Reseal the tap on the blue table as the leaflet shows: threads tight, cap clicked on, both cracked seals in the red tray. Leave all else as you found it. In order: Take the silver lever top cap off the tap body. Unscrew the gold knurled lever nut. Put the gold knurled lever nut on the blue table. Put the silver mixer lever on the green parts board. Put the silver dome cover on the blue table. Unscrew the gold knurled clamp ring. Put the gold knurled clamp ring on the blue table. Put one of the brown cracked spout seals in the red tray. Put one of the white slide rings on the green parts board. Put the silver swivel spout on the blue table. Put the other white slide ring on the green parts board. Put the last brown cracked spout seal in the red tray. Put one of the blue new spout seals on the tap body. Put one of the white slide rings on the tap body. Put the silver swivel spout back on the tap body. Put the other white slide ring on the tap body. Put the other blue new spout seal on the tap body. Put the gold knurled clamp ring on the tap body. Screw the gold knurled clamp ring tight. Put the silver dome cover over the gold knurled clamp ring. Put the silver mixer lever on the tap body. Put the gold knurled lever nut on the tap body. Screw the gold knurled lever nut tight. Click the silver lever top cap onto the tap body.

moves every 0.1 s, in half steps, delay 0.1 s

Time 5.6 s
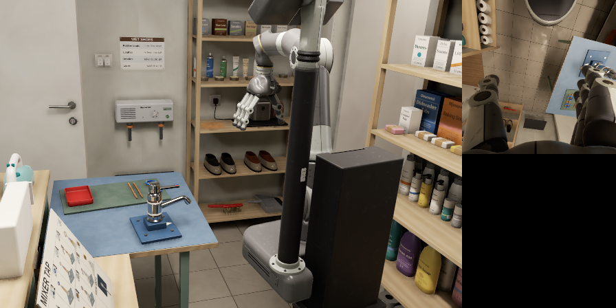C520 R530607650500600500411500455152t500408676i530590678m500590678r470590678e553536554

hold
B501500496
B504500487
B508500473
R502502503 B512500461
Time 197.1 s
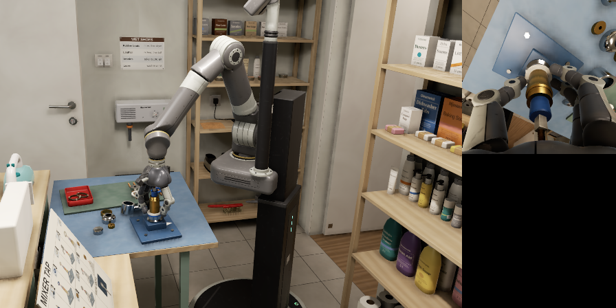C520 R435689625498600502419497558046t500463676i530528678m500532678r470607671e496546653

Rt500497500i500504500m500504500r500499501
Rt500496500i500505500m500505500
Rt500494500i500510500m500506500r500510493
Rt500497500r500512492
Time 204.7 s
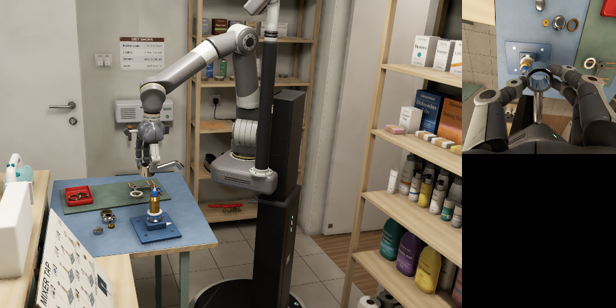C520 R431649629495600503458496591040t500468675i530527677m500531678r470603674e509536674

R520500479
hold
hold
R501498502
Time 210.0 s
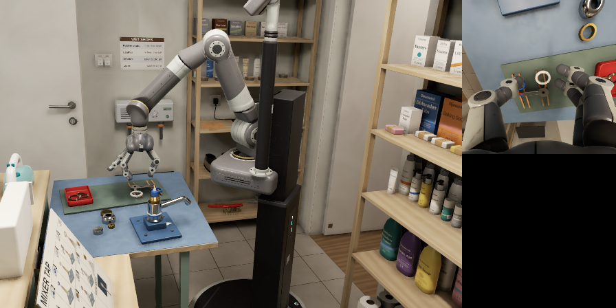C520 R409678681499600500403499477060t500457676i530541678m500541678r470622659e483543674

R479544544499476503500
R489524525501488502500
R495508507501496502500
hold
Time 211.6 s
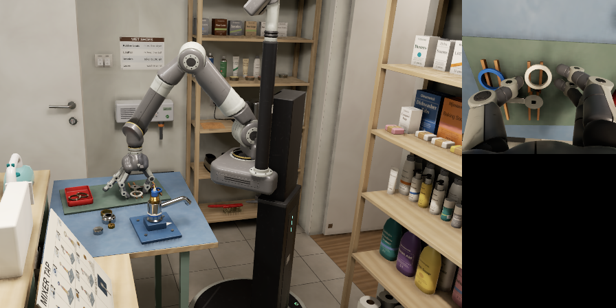C520 R402702691498600499409498459060t500457676i530541678m500541678r470622659e463555677

Rm500495500
Rt500505500i500495500m500494500r500503497
Rt500505500i500495500m500494500
Rt500505500i500495500m500494500
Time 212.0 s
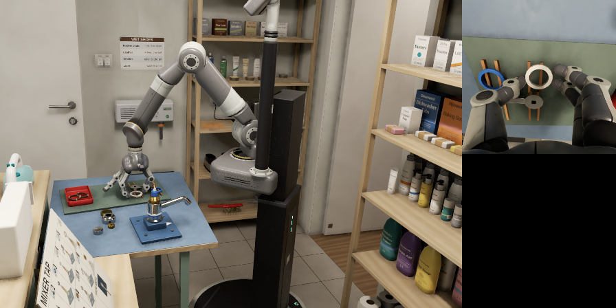C520 R402702691498600499409498459051t500461676i530536678m500536678r470621660e463555677

Rt500499500i500495500m500500499
Ri500495500m500500499
Ri500495500
Ri500495500
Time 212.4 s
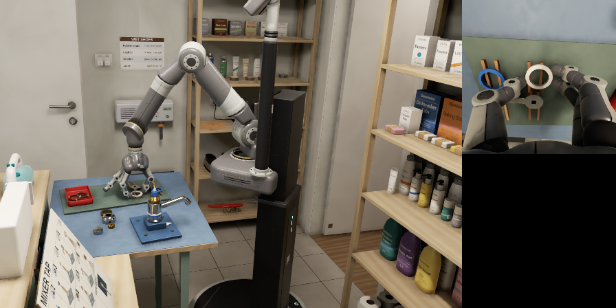C520 R402702691498600499409498459050t500462676i530530678m500535678r470621660e463555677

Ri500495500
Rt500503500i500499500m500499500
Rt500506499i500498499m500496499r500500499
Rr500496503
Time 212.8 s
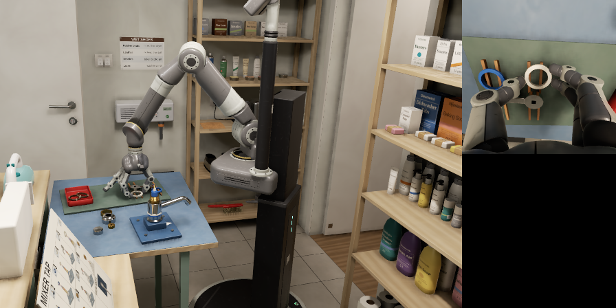C520 R402702691498600499409498459050t500461676i530527678m500534678r470621660e463555677

Rt500506499i500497499r500494504
Ri500496499r500496503
Rr500499501
Rr500501499
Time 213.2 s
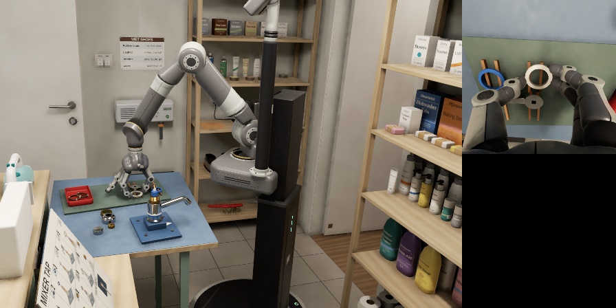C520 R402702691498600499409498459047t500463676i530528678m500534678r470611668e463555677

hold
R501498502
R500488500r500497502
R500474500r500495503
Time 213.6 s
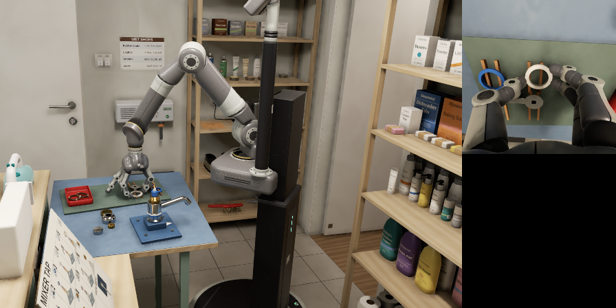C520 R402702691498600499409498459047t500463676i530528678m500534678r470611668e463555677

R500466500
R503462496500502500500
R512452477499512498500r500497502e540476482
R523438455499524498500
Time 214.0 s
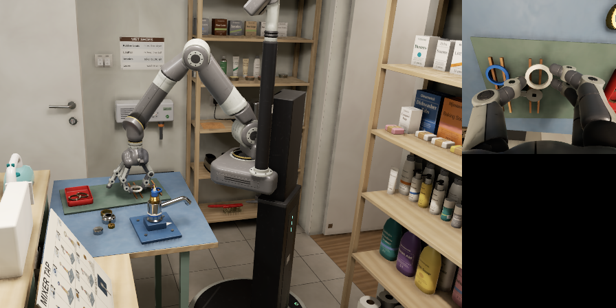C520 R403695691498600499408498460047t500463676i530528678m500534678r470606671e467551677

R530428439502532499500
R533422433502536499500
R534418430501538497500
R534418430501538497500
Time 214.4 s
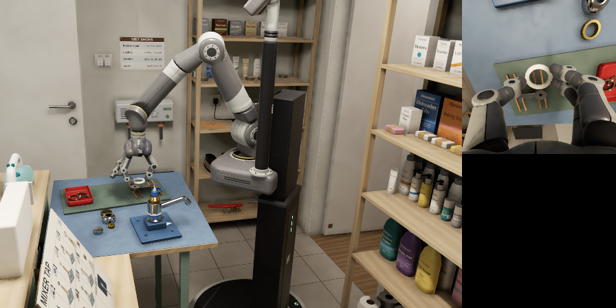C520 R409679678498600500402498482047t500463676i530528678m500534678r470604672e483543672

R536422429501538497500
R538428426499540498500
R539442418499550498500
R541456415501558497500
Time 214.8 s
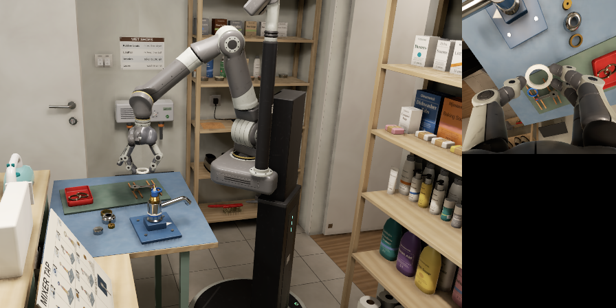C520 R417662663498600500401498512047t500463676i530528678m500534678r470604672e499537676

R542474412501562497500
R543488414499566498500
R542496416499568498500
R544500415499570498500
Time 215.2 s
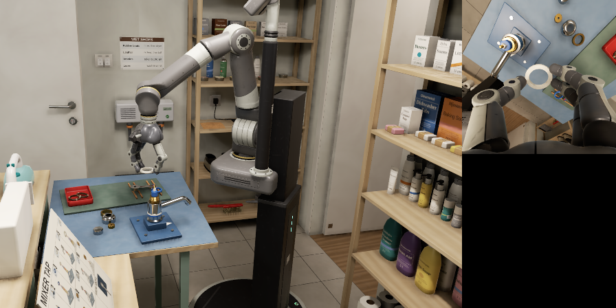C520 R426655643499600501418499557047t500463676i530528678m500534678r470604672e506536676

R540502420497564499500
R531502437497550499500
R521502460499532498500
R509500483499514498500
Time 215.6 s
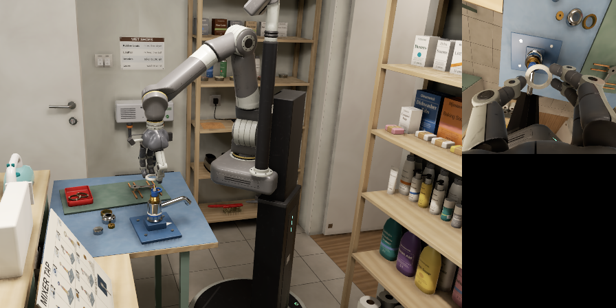C520 R435655626500600500453500588047t500463676i530528678m500534678r470604672e508536671

hold
hold
R500500500
R502502499
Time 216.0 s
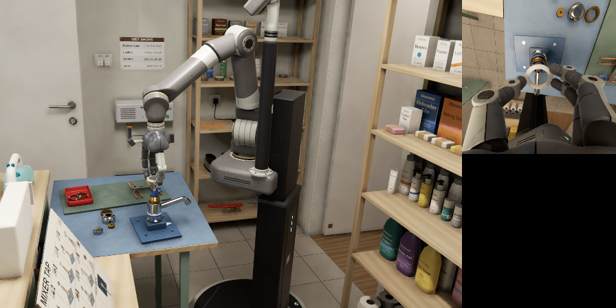C520 R436655624500600500459500591047t500463676i530528678m500534678r470604672e508537671

R502508499
R500520500
R500542500
R501558502
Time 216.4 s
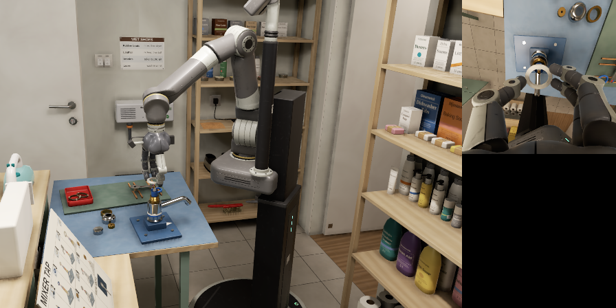C520 R436657624500600500459500591047t500463676i530528678m500534678r470604672e507537669

R500566500
R502566499
R500558500
R501542502
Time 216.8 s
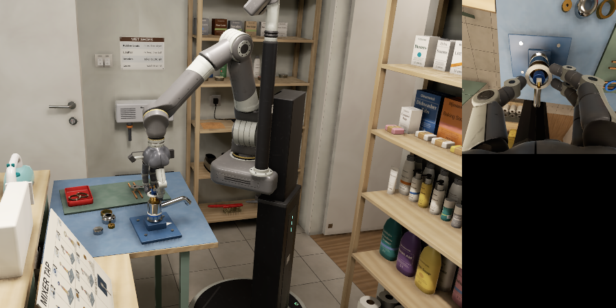C520 R436672624501600500459500591047t500463676i530528678m500534678r470604672e503540661

R501520502
hold
hold
Rt500503500i500499500m500498501r500501499
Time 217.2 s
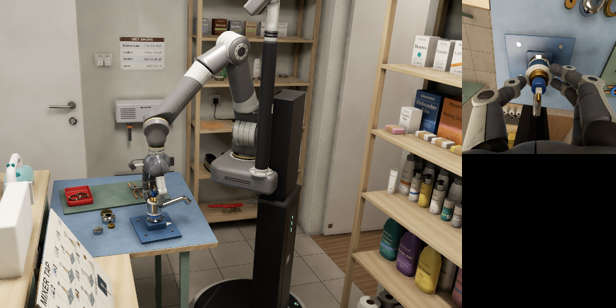C520 R436677624501600500459500591047t500463676i530527678m500534677r470604672e501542658

Rt500495502i500513504m500509503r500505496
Rt500470506i500552503m500531505r500512492
Rt500452502i500585486m500542503r500516489
Rt500454499i500572482m500542498r500515488
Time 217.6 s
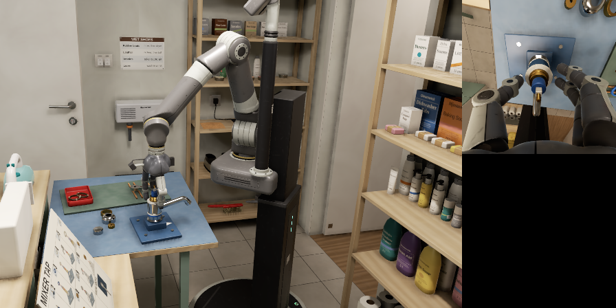C520 R436677624501600500459500591079t500449680i530557684m500551682r470611667e501542658

Rt500469495m500526496r500510491
Rt500483495i500516490m500518496
Rt500494498i500513490
Rt500496498
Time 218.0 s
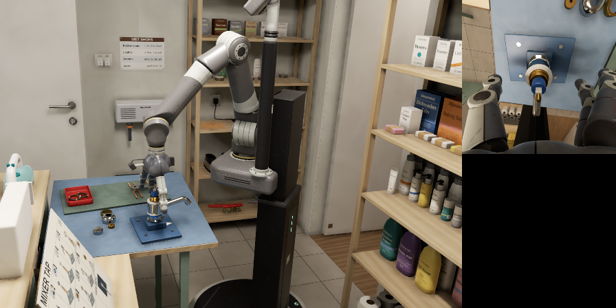C520 R436677624501600500459500591152t500411677i530616664m500588679r470624657e501542658

R500492500t500496499i500507494r500501500
R500476500t500497499
R501458502
R501444502
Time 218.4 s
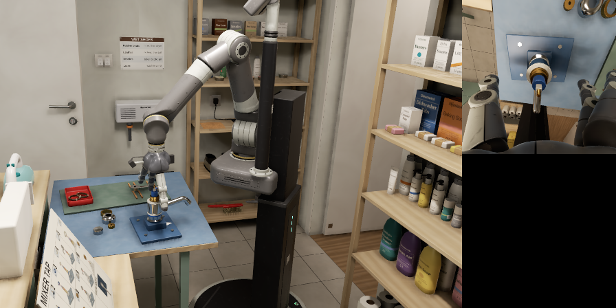C520 R436674624500600500459500591152t500407676i530624657m500591678r470626656e502541660

R500434500
R500432500
R499436510500506500500t500506500m500493500
R494446538502520499500t500512500m500487500
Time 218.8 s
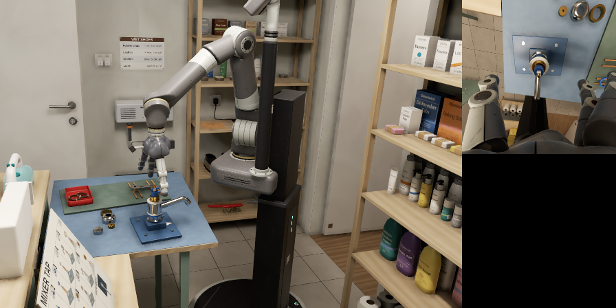C520 R436659624500600499459500591152t500408676i530624657m500591678r470625657e506537668

R488460569502534499500
R486484593502548499500t500509499m500490499
R482504607502556499500t500508499m500490499
R481514609502556499500t500507500m500489500
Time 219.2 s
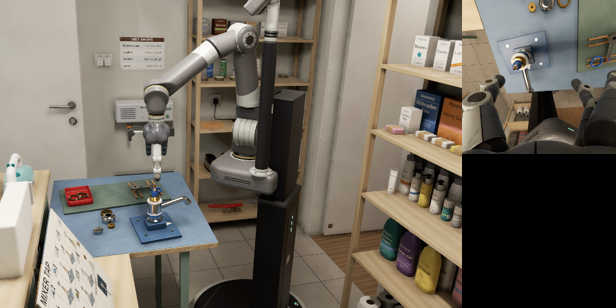C520 R434653641500600500489500599132t500420676i530624657m500576678r470625657e510535680

R481524609502554499500t500507500m500489500
R484536606503548501500t500507500m500488500
R483548599503540501500t500507500m500488500
R483560592503534501500t500508499m500488500e469508465
